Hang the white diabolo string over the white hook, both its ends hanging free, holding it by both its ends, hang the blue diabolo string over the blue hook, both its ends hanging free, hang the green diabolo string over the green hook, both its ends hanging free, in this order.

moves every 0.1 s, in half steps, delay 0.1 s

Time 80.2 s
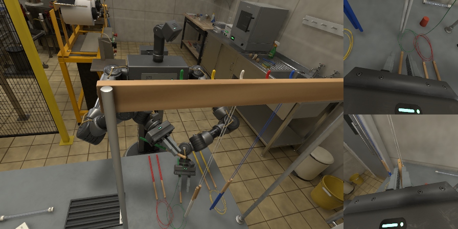C539 R523631353570530435432500427008e427650389 L542718359501561421400500499030e606664439

hold
hold
hold
hold
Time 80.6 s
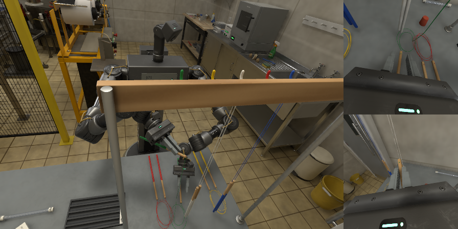C539 R523630353570530435432500427008e426647389 L541718359501561421400500499030e605664438

hold
hold
hold
hold
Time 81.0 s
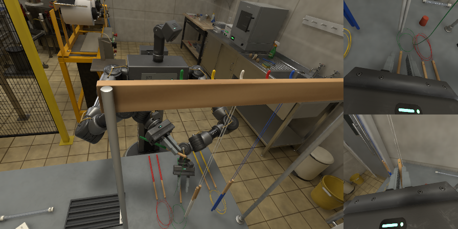C539 R523630353570530435432500427008e426647389 L541718359501561421400500499030e605664438

hold
hold
hold
hold
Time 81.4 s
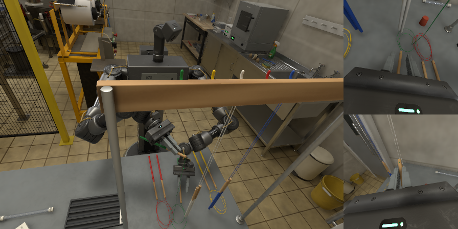C539 R523630353570530435432500427008e426647389 L541718359501561421400500499030e605664438

hold
hold
hold
hold
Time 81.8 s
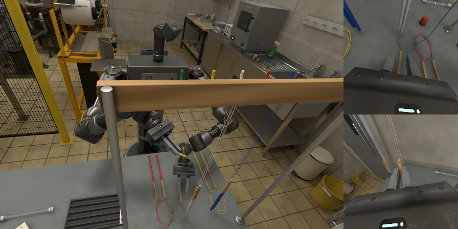C539 R523630353570530435432500427008e426647389 L541718359501561421400500499030e605664438

hold
hold
hold
hold
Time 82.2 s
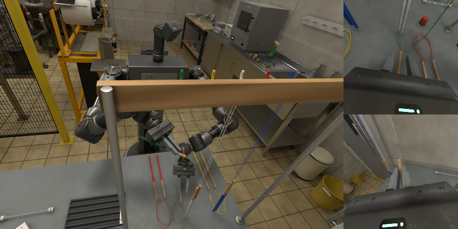C539 R523630353570530435432500427008e426647389 L541718359501561421400500499030e605664438

hold
hold
hold
hold
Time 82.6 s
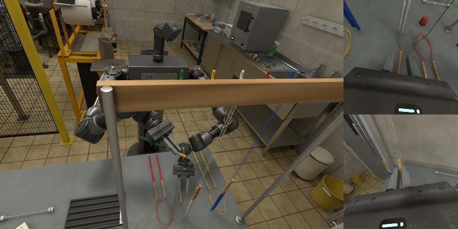C539 R523630353570530435432500427008e426647389 L541718359501561421400500499030e605664438

hold
hold
hold
L498512499502498501495
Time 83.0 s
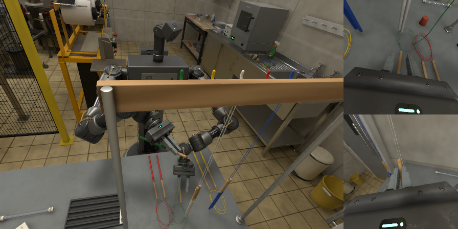C539 R523630353570530435432500427008e426647389 L541718359501561421400500499030e605664438

L498528499504498501500
L496542499
L496544499504498501500
L494536501
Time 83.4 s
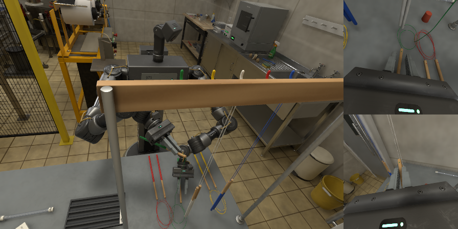C539 R523630353570530435432500427008e426647389 L541724358501563422400500498025e604666438

L496524502503500500500
L499512502503500500500
hold
hold
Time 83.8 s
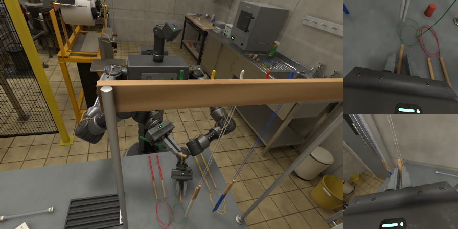C539 R523630353570530435432500427008e426647389 L540728359502564424400500498025e601668438

L500500500500500500475
hold
hold
hold
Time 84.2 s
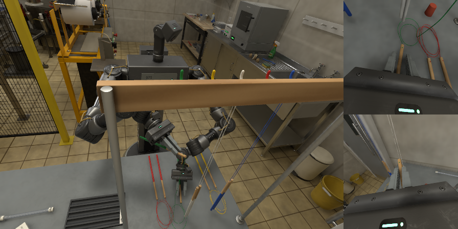C539 R523630353570530435432500427008e426647389 L540728359502564424400500498025e601668438

hold
hold
hold
hold
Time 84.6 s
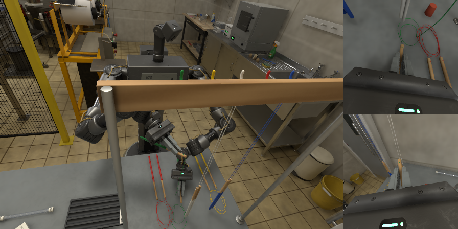C539 R523630353570530435432500427008e426647389 L540728359502564424400500498008e601668438

R499496502 L500498500
R499484504e496474495 L500492500497502500500
R500466507e488444489 L503484500
R500438510500498500500e479400488 L506470502493504500500
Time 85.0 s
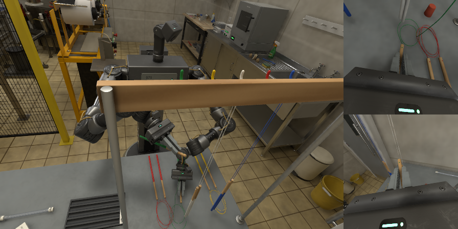C539 R523629353570530435432500427008e426646388 L540727358501564423400500498008e602668438

R501414513e474366492 L509458504493506500500
R500396514e471348499 L508446506490508500500
R499388516498500499500e474350509 L510434507490508500500
R497384515e484368516 L511420512487508501500
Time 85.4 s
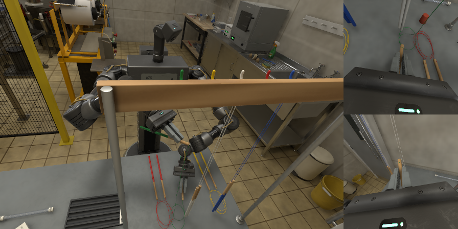C539 R523613355570530435432500426008e422624386 L542719359498560420400500502008e606664439

R496380512497500498500e488376524 L515404518487508501500
R498378510e496392527 L514394522487510501500
R498378510497500498500e499404529 L514386525487510501500
R496378509498500496500e500406534 L513386526487510501500
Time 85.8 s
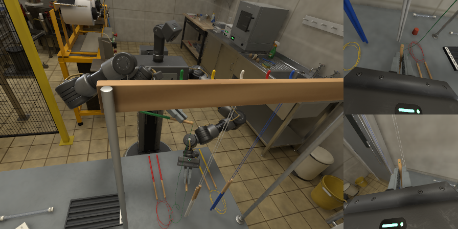C539 R522590357571528435432500426008e420600390 L544701363493553415400500508008e614656441

R495376507496500495500e501410537 L510390524484510501500
R493374503 L504404515484510501500
R490376500495504497500 L495422507484510501500
R478378497495512497500 L479436495486510502500
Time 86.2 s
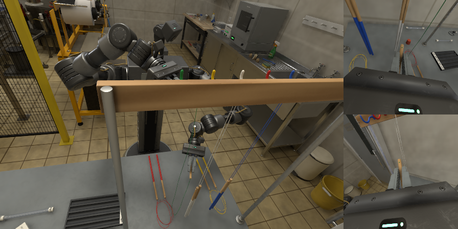C539 R521567358571525435432500426008e420583397 L546681367487544411401500515008e622648445

R466384493493520495500e504414557 L462448488483510503500
R452384491495526494500e494404571 L443454480482512505500
R445390491493530493500e496408575 L434462479483512503500
R451412493493526495500 L443472480486510502500
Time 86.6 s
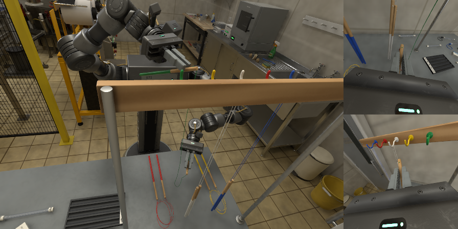C539 R515544357563520425424500436008e422567407 L538672364479535409402500522008e621647444

R466440493495520497500 L457484485490506503500
R483470493498512499500 L478496490
L492498494
hold
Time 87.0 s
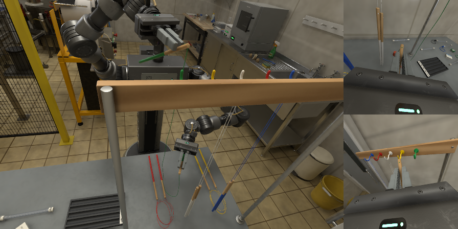C539 R509534355554517418416500445008e423558416 L531669361476530408403499525008e617649441

R499500502
hold
hold
hold
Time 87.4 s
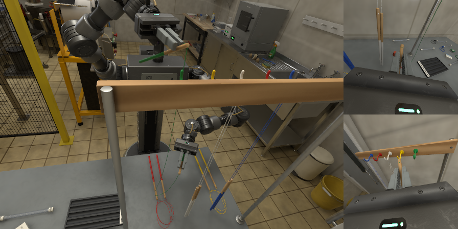C539 R509534356554517418416500445008e423557416 L531669361476530408403499525008e617649441

L500502500
hold
hold
hold
